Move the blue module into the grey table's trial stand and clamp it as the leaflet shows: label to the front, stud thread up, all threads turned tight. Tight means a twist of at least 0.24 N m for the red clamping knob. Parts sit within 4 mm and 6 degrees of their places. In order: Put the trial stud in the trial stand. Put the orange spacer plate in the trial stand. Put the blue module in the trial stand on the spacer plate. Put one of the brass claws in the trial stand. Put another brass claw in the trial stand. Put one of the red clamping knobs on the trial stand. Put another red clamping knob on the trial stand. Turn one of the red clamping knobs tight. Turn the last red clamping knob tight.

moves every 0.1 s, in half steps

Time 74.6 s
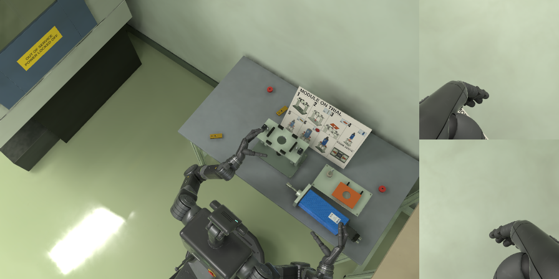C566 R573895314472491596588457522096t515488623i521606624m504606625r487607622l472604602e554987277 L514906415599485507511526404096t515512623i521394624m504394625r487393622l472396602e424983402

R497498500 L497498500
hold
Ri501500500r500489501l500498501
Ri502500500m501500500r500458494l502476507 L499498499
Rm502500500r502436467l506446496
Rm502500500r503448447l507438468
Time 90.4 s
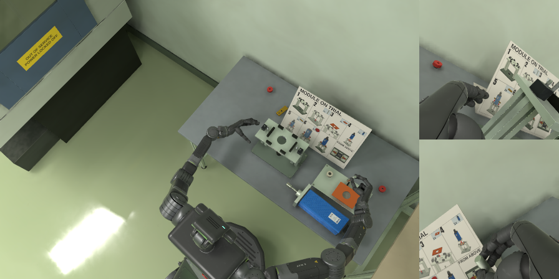C566 R625952382457529586590503544008t515533624i524556625m507556625r490541557l478541551e576903281 L505970456588525459457506410096t515512623i521394624m504394625r487393622l472396602e411958388

R539464454504494504500e503498489
R522476473e502506490
R507490487
R501494496
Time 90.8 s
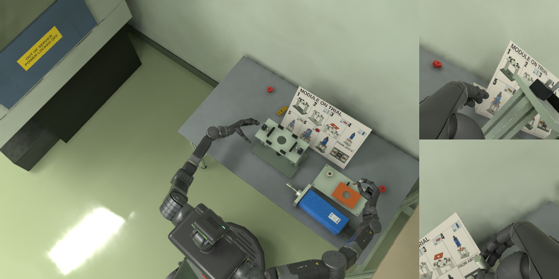C566 R630948377455527585589503546008t515533624i524556625m507556625r490542556l478541551e577903279 L505970456588525459457506410096t515512623i521394624m504394625r487393622l472396602e411958388

hold
hold
hold
B502506501
B505516502
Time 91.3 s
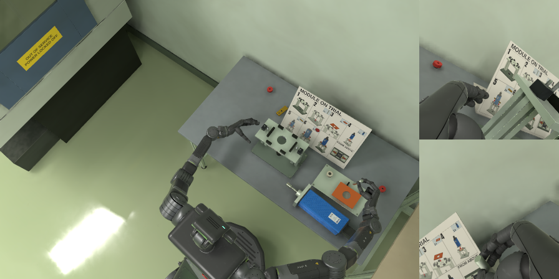C566 R630948377455527585589503546008t515533624i524556625m507556625r490542556l478541551e576903280 L504969456588525459457506410096t515512623i521394624m504394625r487393622l472396602e410958389

B510529504
B513540505
B516550507
Rt503513496r500501499 B519557508
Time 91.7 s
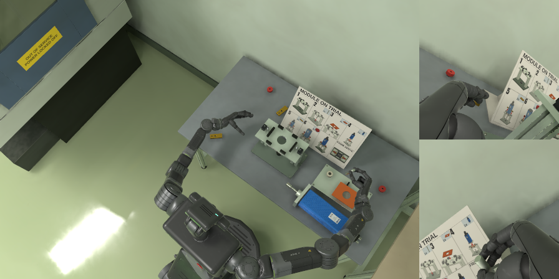C566 R621949394454527584588503547008t515533624i524556625m507556625r490542556l478541551e569903296 L494970471588525461458506410096t515512623i521394624m504394625r487393622l472396602e401958402

B521562509
B521564509
B521566509
B520564509
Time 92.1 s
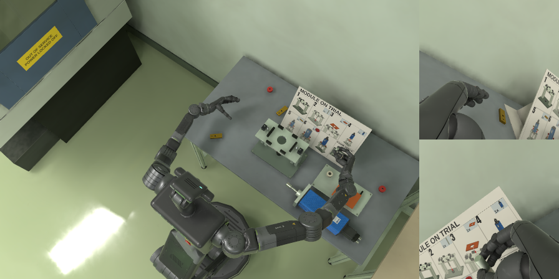C566 R605949422452527583587503549008t516533624i524556625m507556625r490543556l478541551e555903322 L477970496589525463460506408096t515512623i521394624m504394625r487393622l472396602e385958424

B519559508
B517552507
B515544506
B511533505
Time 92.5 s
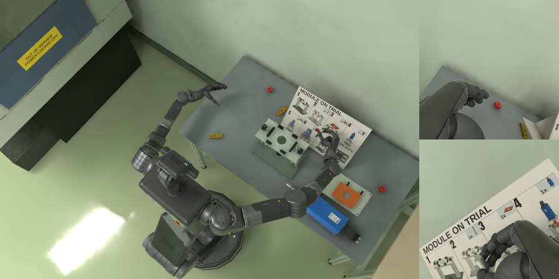C566 R590948446450527582586503551008t516533624i524556625m507556625r490543556l478541551e544903344 L460970517590525465462506408096t515512623i521394624m504394625r487393622l472396602e371958443

B507521503
L502494493
hold
hold
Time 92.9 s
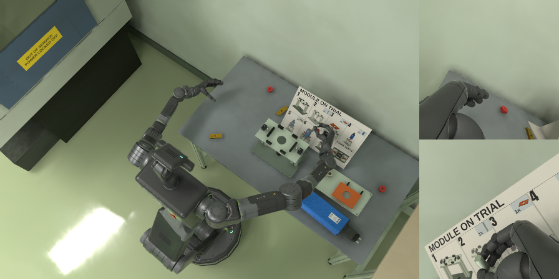C566 R587948451450527582586503552008t516533624i524556625m507556625r490543556l478541551e541903350 L457970522590525465462506408096t515512623i521394624m504394625r487393622l472396602e367958447

hold
hold
hold
hold
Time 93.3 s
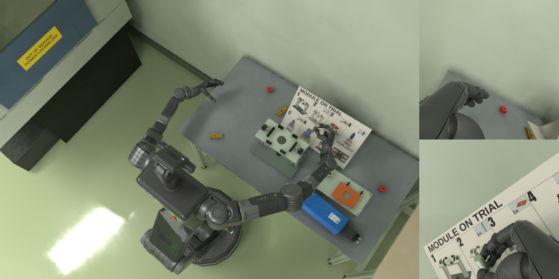C566 R587948451449527582586503552008t516533624i524556625m507556625r490543556l478541551e541903350 L457970522590525465463506407096t515512623i521394624m504394625r487393622l472396602e368958447

hold
hold
hold
hold
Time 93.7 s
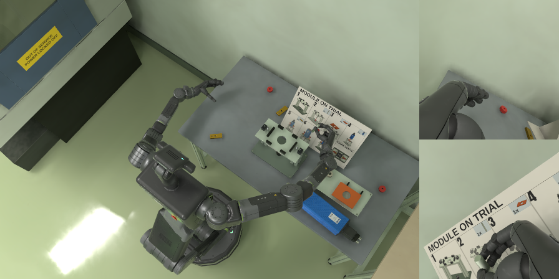C566 R587948451450527582586503552008t516533624i524556625m507556625r490543556l478541551e541903350 L457969521590525465463506407096t515512623i521394624m504394625r487393622l472396602e368958447

R504504487499504501500 L506500489
R512512472497508503500 L516502473500502500500
R528526445496514504500 L533506451501504501500
R537534428497518506500 L545508434504504501500
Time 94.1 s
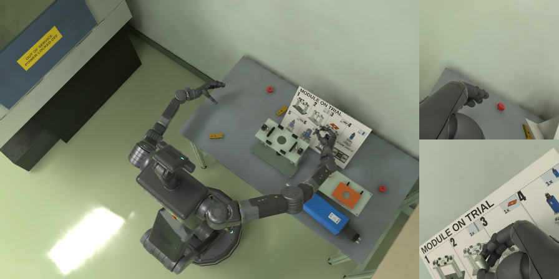C566 R590951446453528584588506547008t516533624i524556625m507556625r490543556l478541551e541903346 L460970517590526464462506408096t515512623i521394624m504394625r487393622l472396602e368960445

R545542412494522506500 L557512417504504501500
R548542406493524507500 L562514412504504501500
R550536399491526506500 L565514409503504500500
R547530399491526503500 L562514412503506500500
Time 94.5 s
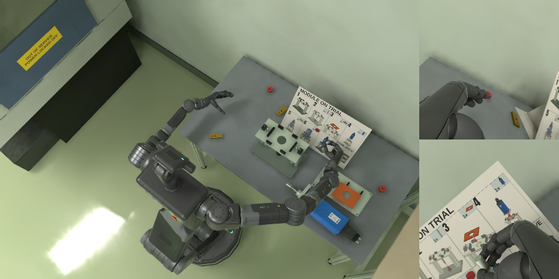C566 R600960429465530589594511533008t516533624i524556625m507556625r490543556l478541551e543905334 L472973501588528463459508409096t515512623i521394624m504394625r487393622l472396602e369965437

R547522396490526501500 L561514410503506500500
R546518395490526501500 L562514409504506501500
R544510393490524498500 L562514409504504501500
R543502395490524496500e494488433 L562514409503506503500
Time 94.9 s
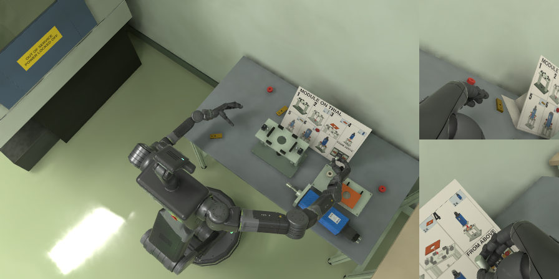C566 R610964409481535592598513515008t516533624i524556625m507556625r490543556l478541551e542905320 L484977483587530460456510411096t515512623i521394624m504394625r487393622l472396602e372968430

R541494390487524493500e493482432 L564514411503506503500e525512471
R539488393486524491500 L561514413504506501500e517506483
R536478393483524488500 L557514417e517502489
R533472402485524487500 L551512426503504500500e516502493
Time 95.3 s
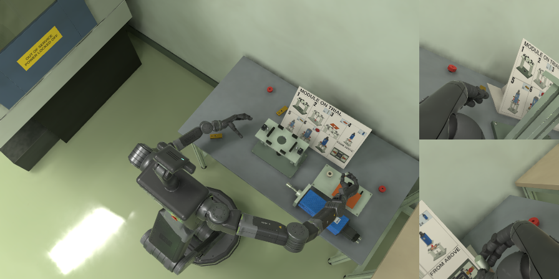C566 R618963388498544590600508498008t516533624i524556625m507556625r490543556l478541551e540901306 L496980466585532458453511413096t515512623i521394624m504394625r487393622l472396602e376970426

R522474425486518488500 L533508451e513500496
R511482453492510491500 L516504473501502501500e507500502
R505484476493506493500 L504500493
R503486480494506494500 L503500494
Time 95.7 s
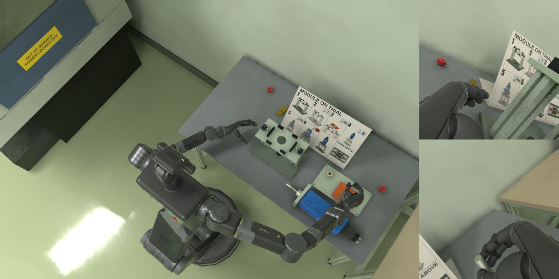C566 R622960376509550586599502489008t516533624i524556625m507556625r490543556l478541551e537901298 L501981459584532457451512413096t515512623i521394624m504394625r487393622l472396602e378970425

R505486479494506494500 L503500494
R502484479494504494500 L503500492e501498504
R500484483494504494500e496490487 L504500493e500498508
R502482482494506494500e499472493 L503500494e500500508
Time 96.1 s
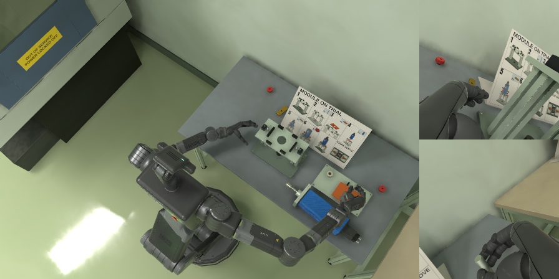C566 R624958372513553584599498486008t516533624i524556625m507556625r490543556l478541551e535902294 L502981458584533457451512413096t515512623i521394624m504394625r487393622l472396602e378969426

R500478480493508490500e501458496 Le503500500
R499476479489512486500e502452493
R496474476485514484500e496460484 L499498501500502500500
R498470469482516481500e493464479
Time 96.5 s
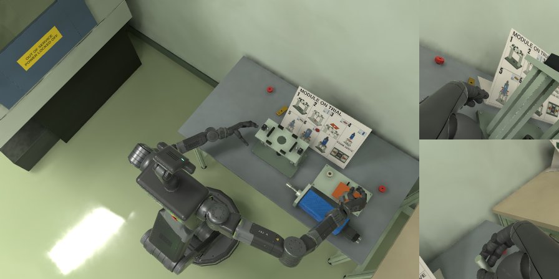C566 R624954370518555582598492484008t516533624i524556625m507556625r490543556l478541551e536896293 L502981457584532457451512414096t515512623i521394624m504394625r487393622l472396602e378969426

R483474480476514478500
R467480504475510477500
R446498539479504478500
R431514561485502481500
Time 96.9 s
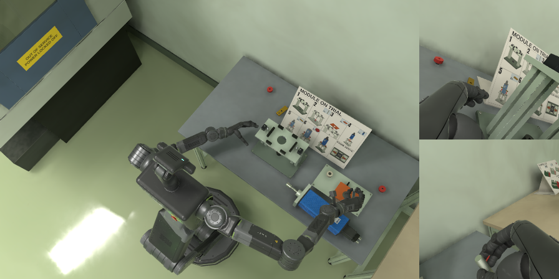C566 R620952369532562571595475479008t516533624i524556625m507556625r490543556l478541551e534892291 L502981457584533456451512414096t515512623i521394624m504394625r487393622l472396602e378969427

R418528574492498486500e511514523
R417536575496496490500e514524529 L499500501e503502492
R413540571503496494500e515528533 Le503500494
R411540569506496497500
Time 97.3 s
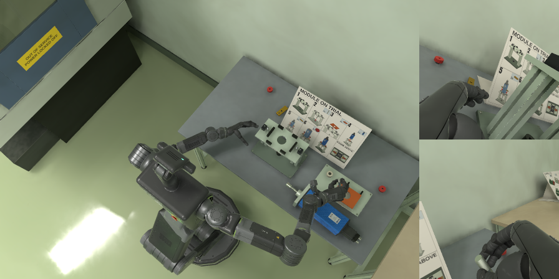C566 R605958383536562569593468481008t516532624i524556625m507555625r490543556l478541551e537895296 L502981457584532456451512414096t515512623i521394624m504394625r487393622l472396602e378970426

R407540565508496500500
R406538564508498503500e513530543
R401536559511498506500t502514495i498493498m499495498
R400534558514500506500
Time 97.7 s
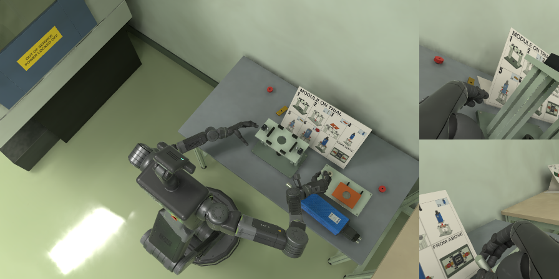C566 R587966395534559573593470481008t516533624i524556625m506555625r490543556l478541551e540900304 L502981457584533456451512414096t515512623i521394624m504394625r487393622l472396602e378970426

R397528555514500506500
R394524552515502507500
R393518548515502510500e506532558
R389512546520504512500e505532562
